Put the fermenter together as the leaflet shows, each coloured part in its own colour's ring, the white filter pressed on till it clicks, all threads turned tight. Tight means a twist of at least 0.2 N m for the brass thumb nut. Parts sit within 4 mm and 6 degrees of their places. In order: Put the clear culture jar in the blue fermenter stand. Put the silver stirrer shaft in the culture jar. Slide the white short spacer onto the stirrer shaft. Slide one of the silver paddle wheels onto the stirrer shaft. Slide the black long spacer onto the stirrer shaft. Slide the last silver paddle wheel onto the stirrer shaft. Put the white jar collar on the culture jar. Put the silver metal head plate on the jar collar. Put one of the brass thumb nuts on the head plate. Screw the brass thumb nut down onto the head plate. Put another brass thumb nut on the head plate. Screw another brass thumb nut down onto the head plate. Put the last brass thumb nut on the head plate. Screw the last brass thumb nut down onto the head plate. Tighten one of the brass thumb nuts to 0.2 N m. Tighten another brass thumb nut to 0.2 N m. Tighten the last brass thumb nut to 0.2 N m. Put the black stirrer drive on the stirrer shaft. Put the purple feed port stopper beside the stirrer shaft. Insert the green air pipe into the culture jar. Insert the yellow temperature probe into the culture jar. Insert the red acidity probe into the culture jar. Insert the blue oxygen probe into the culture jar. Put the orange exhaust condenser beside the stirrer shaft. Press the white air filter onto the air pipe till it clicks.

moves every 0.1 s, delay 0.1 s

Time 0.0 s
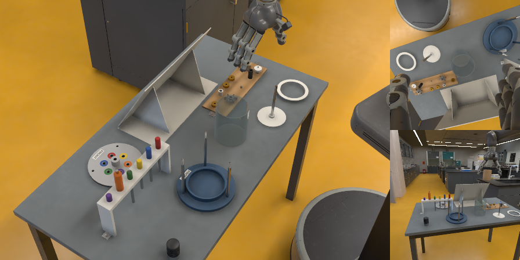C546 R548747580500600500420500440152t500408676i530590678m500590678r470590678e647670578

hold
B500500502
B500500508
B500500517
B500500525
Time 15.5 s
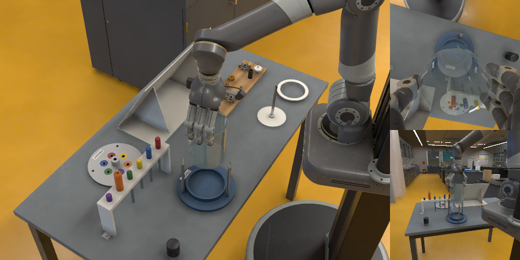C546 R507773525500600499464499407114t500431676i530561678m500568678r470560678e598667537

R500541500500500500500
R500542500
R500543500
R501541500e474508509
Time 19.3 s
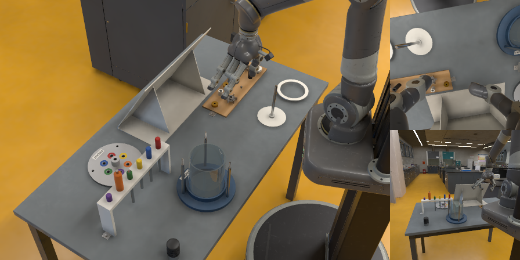C546 R541788595497600497428495431059t500448676i530625657m500531661r470625657e605666543

R555508530500510499500t500512485
R552518525500508500500t500512485
R544529519500507500500t500510491
R531535512501505499500t500507496
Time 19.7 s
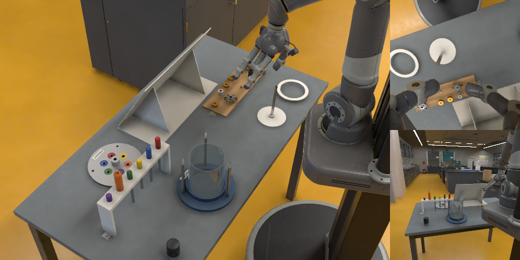C546 R564793608495600497419494442038t500465660i530625657m500526660r470625657e610666542

R515534505t500506500
R505525501t500494504m500497499
R501511500t500503501m500500499
Rt500503499
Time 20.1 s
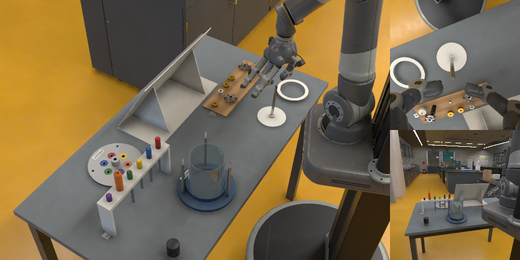C546 R570806610496600497417495444033t500467660i530625657m500525660r470625657e605667549

R499499499500500500500m500501500
hold
hold
R501508499
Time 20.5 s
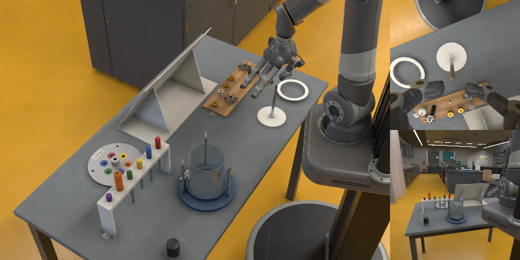C546 R570806610496600497417495444030t500471658i530625657m500525660r470625657e605667550

R501515499
R500517500
R500516499
R500514499
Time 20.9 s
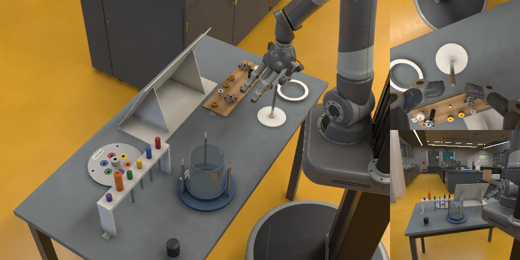C546 R570812610496600497417495444030t500472658i530625657m500525660r470625657e602668553

R500511500
R500506500
hold
hold
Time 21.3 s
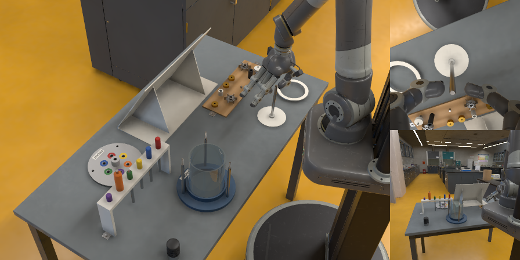C546 R570816610496600497417495444030t500472658i530625657m500525660r470625657e599669557

hold
Rt500503500m500496500
Rt500504500
Rt500504500m500496500
Rt500504500m500496501
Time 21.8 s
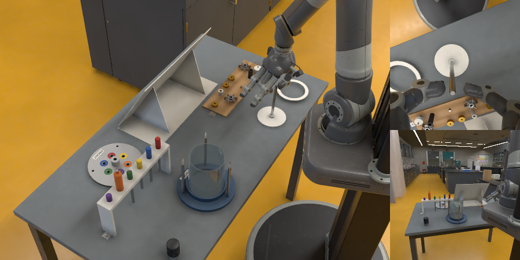C546 R570816610496600497417495444026t500473658i530625657m500523660r470625657e599669557

Rm500496501
Rt500504500m500495500
Rt500504500m500495500
Rt500504500m500495500
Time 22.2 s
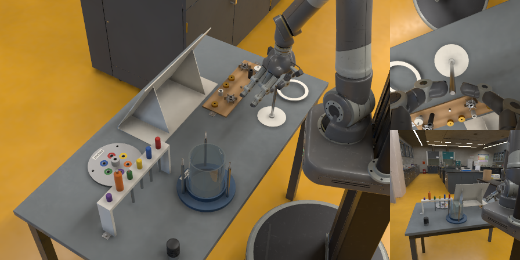C546 R570816610496600497417495444017t500477658i530625657m500518660r470625657e599669557

Rt500504499m500495500
Rt500499499m500495500
Rm500495500
Rm500495500
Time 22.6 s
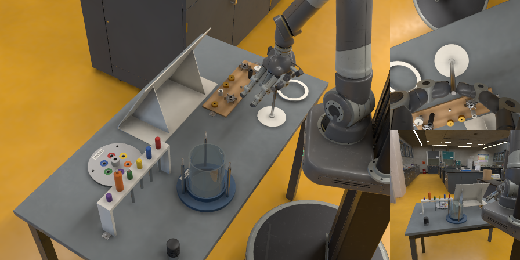C546 R571816610496600497417495444008t500480658i530625657m500512660r470625657e599669557

Rt500505498i500498502m500494496r500498501
Rt500510496i500493506m500489492r500495504
R500498500t500513493i500493506m500484488r500493506
R500490500t500512494i500492506r500492506
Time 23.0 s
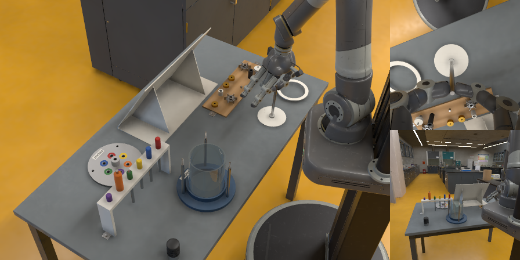C546 R570816610496600497417495444004t500481657i530621660m500509659r470621660e599669557

R499480500t500512494i500492506m500483489r500492506
R495470498i500492506m500483490r500492506
R488463496500498500500i500492505r500492505
R476462491500496500500i500492505r500492505
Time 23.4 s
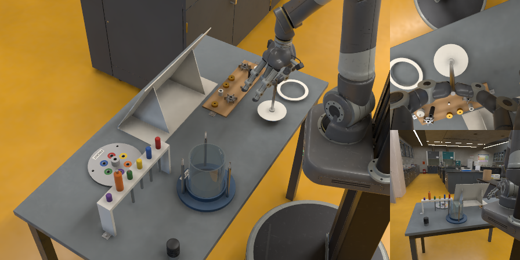C546 R569806609496600498417495444003t500482657i530611668m500509659r470612667e604667551

R466465487500495499500i500492505r500492505
R461470483499494499500i500492505r500492505
R459475481499494500500i500492504r500492504
R459478478499493500500
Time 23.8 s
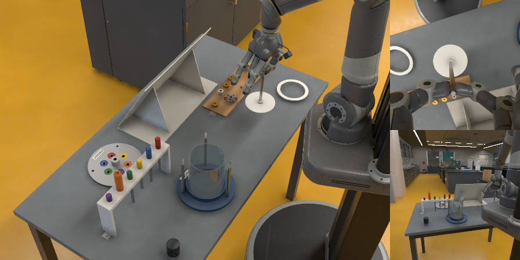C546 R554791603497600498422496437003t500482657i530601674m500509660r470602673e608666542

R460480476499493500500r500496502
R463481474500493501500i500497501r500496501
R465481472500493501500
R467480471499493500500
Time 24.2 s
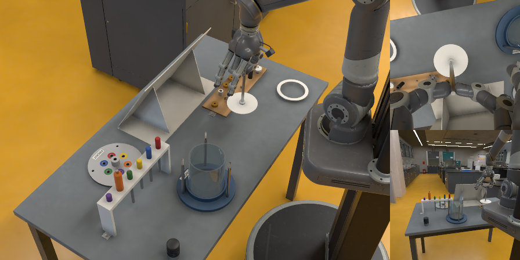C546 R537782592497600498430496429003t500482657i530596676m500509660r470595676e608666541

R469481470499493500500
R471481468499493501500
R474480466500493501500
R476480464500492500500
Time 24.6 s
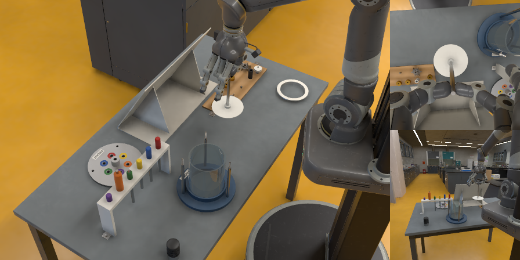C546 R524774577497600497438496422003t500482657i530595676m500509660r470594676e607666539

R478481463499492500500
R480481461499493500500
R483480459499493500500
R485480457500493500500
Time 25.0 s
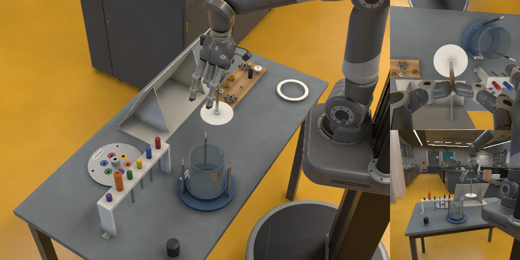C546 R514765560498600496447496415003t500482657i530595676m500509660r470594676e606666538

R487481456500493500500
R489483454499493500500
R491487453499493500500
R493497452499493500500
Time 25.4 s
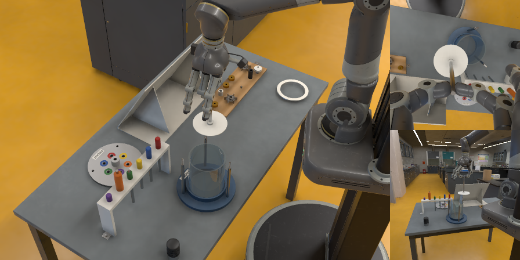C546 R509757540498600496456496410003t500482657i530595676m500509660r470594676e606666537

R495508455499494501500
R498519470500496501500
R500524487500498500500
R500516498
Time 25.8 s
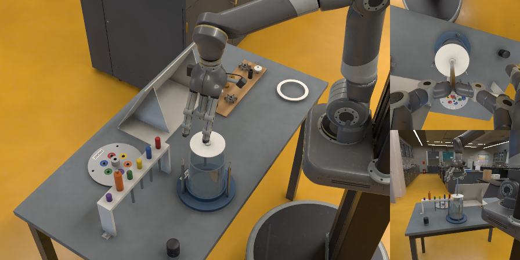C546 R507763524499600497464496407003t500482657i530595676m500509660r470594676e603666536

hold
hold
R501499500
R500501500
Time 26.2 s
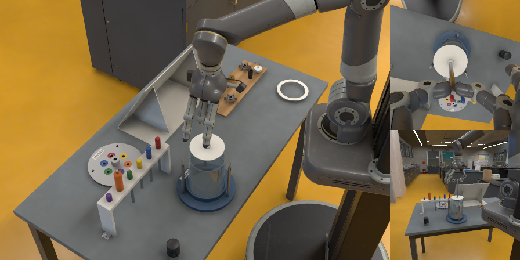C546 R507765524499600496464496407003t500482657i530595676m500509660r470594676e602666536

R500507500499500501500
R501514499498500501500
R501515499
R500513500
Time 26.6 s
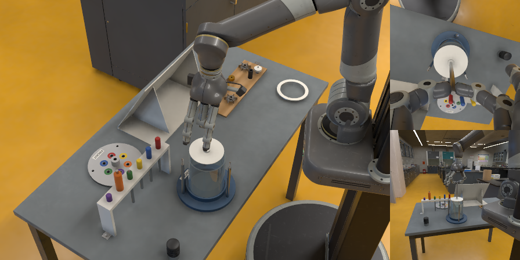C546 R507770524498600494464494407003t500482657i530595676m500509660r470594676e601666537

R500512500
R500512500
R500511500
R501510500
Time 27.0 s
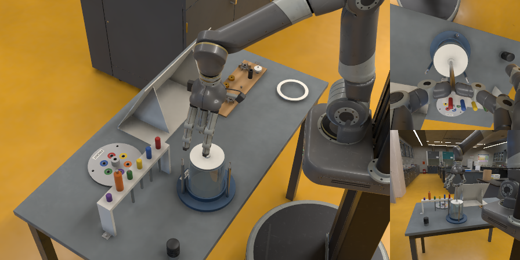C546 R507775524498600494464494407003t500482657i530595676m500509660r470594676e599667537

R500506500
R500501500
hold
hold
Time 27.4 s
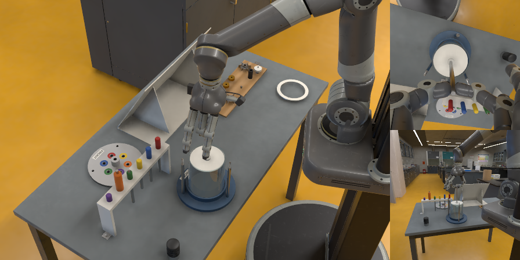C546 R507778523498600494464494407003t500482657i530595676m500509660r470594676e598667538

R500515500
R500531500
R500538500
R500539501
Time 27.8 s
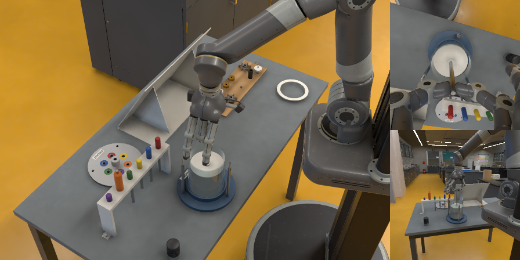C546 R507787523498600494464494407003t500482657i530595676m500509660r470594676e594667538

R501539501e477506510
R500537500
R500531500
R501525500
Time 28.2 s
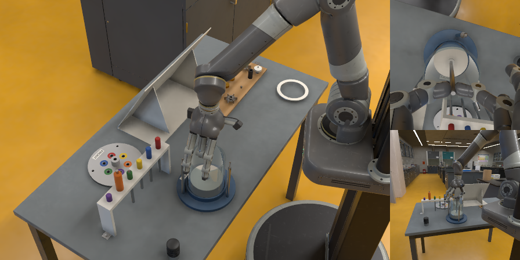C546 R507804524498600494464494407003t500482657i530595676m500509660r470594676e583670542

R501517500
R500511500
R500505500
hold
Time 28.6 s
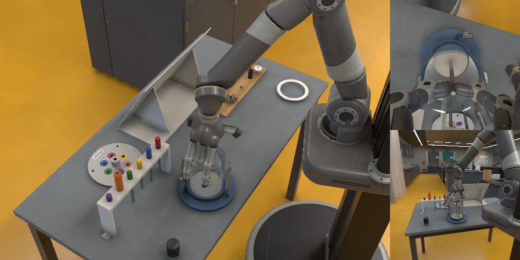C546 R507811523498600494464494407003t500482657i530595676m500509660r470594676e577672544

hold
R500500501t500509496m500487493
Rt500503499m500495498
Rt500499500m500501500
Rt500498500m500502500
R500501500t500497499m500502499
Rt500496500m500503500
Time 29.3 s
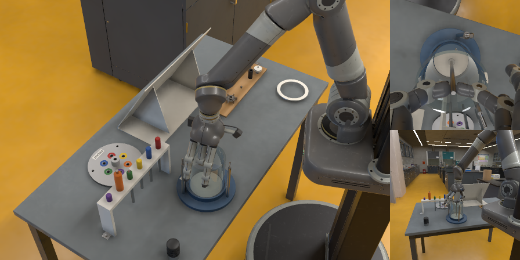C546 R507811524498600494464494407007t500481658i530595676m500511660r470594676e577672544

Rt500490502i500514493m500512500r500513493
Rt500494500i500520489m500511500r500522488
Rt500498500i500522486m500507500r500520489
Ri500515489r500512492
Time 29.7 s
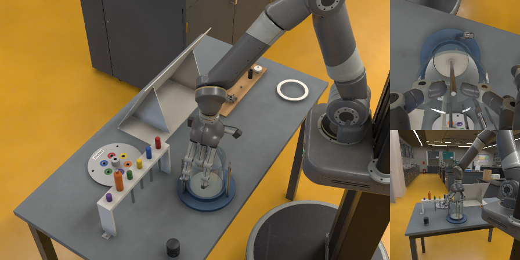C546 R507811524498600494464494407023t500474658i530607670m500520660r470606670e577672544

Rt500502500i500510492r500510492
Ri500506495r500508493
Ri500504497r500506495
hold
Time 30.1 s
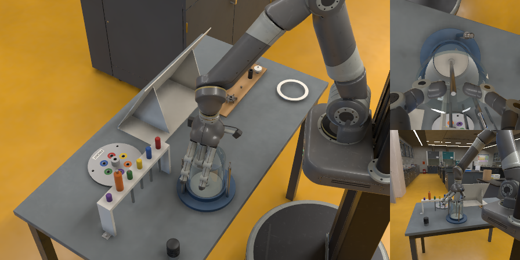C546 R507811524498600494464494407024t500475658i530622659m500522660r470621659e577672544

Rr500502499
R500498500
R500491500
R500483500
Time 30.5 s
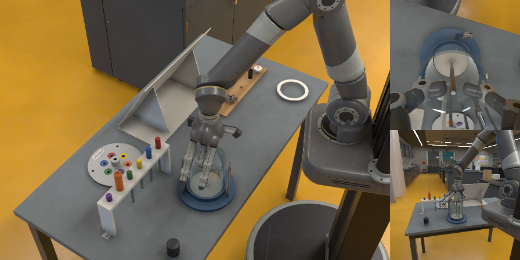C546 R507810524498600494464494407023t500475658i530625657m500522660r470625656e577672544

R501478500
R500478500
R500487500
R500496500
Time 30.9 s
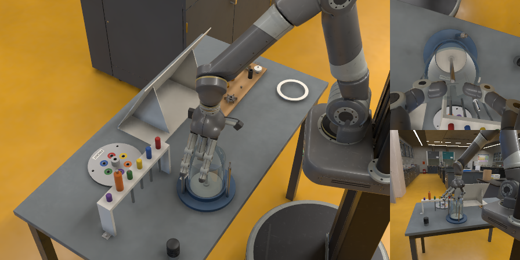C546 R507801524497600495464494407023t500475658i530625657m500522660r470625657e584670542

hold
hold
Rt500500501
Rt500492508m500508507
Rt500474518m500529518
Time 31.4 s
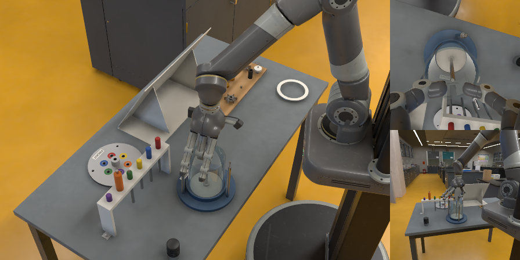C546 R507801524498600494464494407024t500475658i530625657m500523660r470625657e584670542

Rt500450520m500546519
Rt500445511m500552510
Rt500457500
Rm500522497
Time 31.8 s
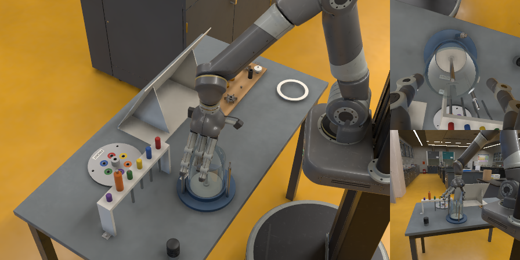C546 R507801524498600494464494407129t500423680i530625657m500576681r470625657e584670542

Rt500490497
hold
R500498500t500502499m500497499
R500486503t500511500m500489500
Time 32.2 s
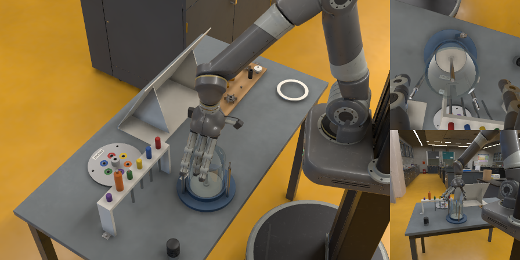C546 R507801524498600494464494407152t500408676i530625657m500590678r470625657e584670542

R501474510500501500500t500511500m500489500
R504474527500503500500t500510499m500489499
R506482545500505500500t500508499m500489499
R507496557500506499500t500507500m500489500
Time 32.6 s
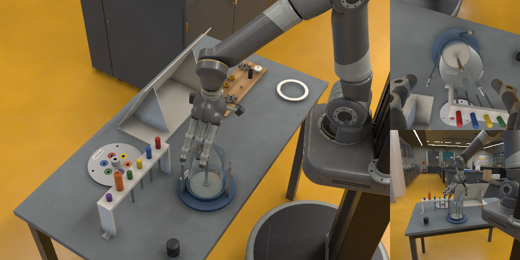C546 R508792532497600495461494408129t500421676i530625657m500575678r470625657e591668541

R508507562500507499500t500506500m500488500
R509513563501507499500t500507500m500487500
R509515562501507500500t500507499m500488500
R509516562501507500500t500508499m500488500
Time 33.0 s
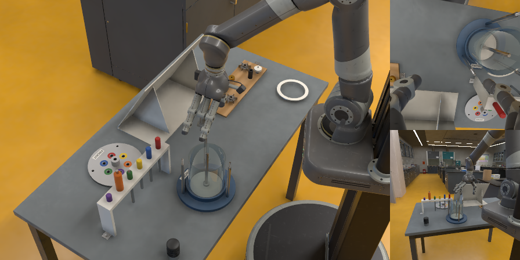C546 R512795559497600494452494412106t500429676i530625657m500559678r470625657e593668545

R509515562501507499500t500508500m500488500
R508515562501506500500t500509500m500488500
R508515562501506500500t500510500m500488500
R509515562501507500500t500510500m500488500
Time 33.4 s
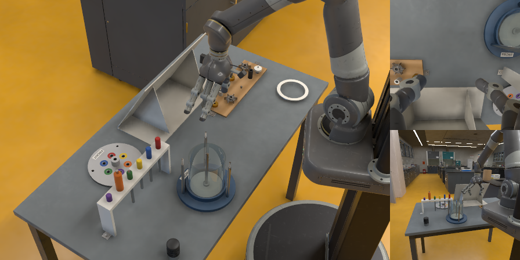C546 R516802587497600495443494418083t500438676i530625657m500545678r470625657e587670554

R508515562502507500500t500510500m500488500
R508516561502507500500t500509500m500488500
R508518560501507500500t500512500m500494500
R508524559501507500500t500512500m500495500
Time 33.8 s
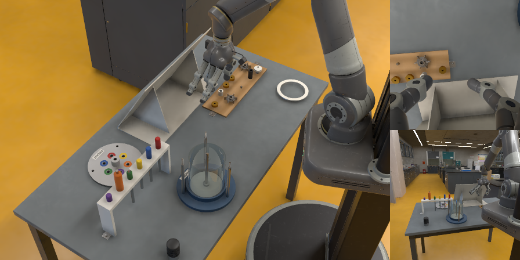C546 R519809614497600496435495424057t500450676i530625657m500531678r470625657e581676567

R507530555501506500500t500512500m500496500
R506537545501505500500t500512500
R504541532501503500500t500512500
R502539518t500502499m500496499
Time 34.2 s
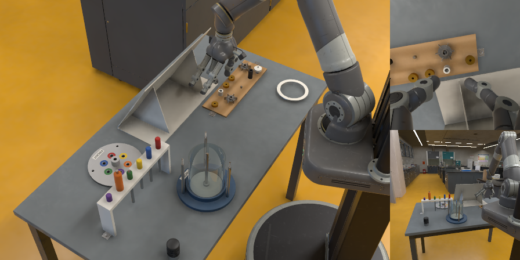C546 R522823636498600496429495430039t500463676i530625657m500526678r470625657e574686583

R500532507501501501500t500507498i500497502m500487496r500497502
R499518501t500502500i500500499m500499500r500499500
Rt500507499i500499501m500494498r500499501
Rt500501501i500503498m500507502r500502498
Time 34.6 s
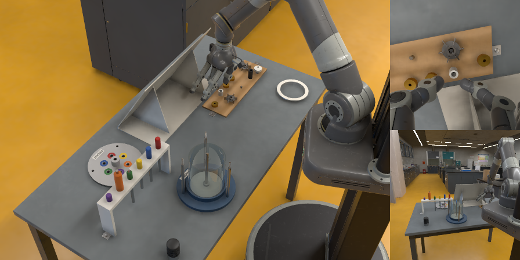C546 R522835640497600496428495431027t500469675i530623658m500520676r470623658e570694592

Rt500502501
R500500499
hold
R500504499r500503497
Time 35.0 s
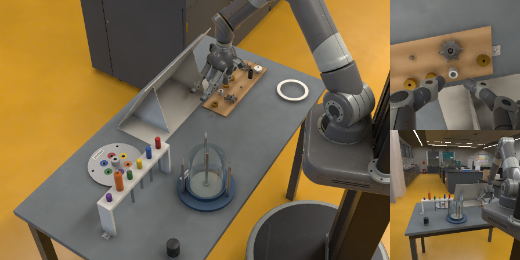C546 R523834640497600497428495431030t500471676i530624657m500525678r470619662e570694591

R501511499r500503497
R501517500r500506495
R501520500
R500516500r500505496
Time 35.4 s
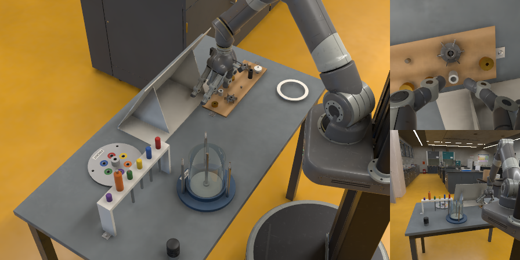C546 R523840639497600496428495431030t500472676i530624657m500525678r470620661e569696593

R500507500r500503497
hold
hold
hold
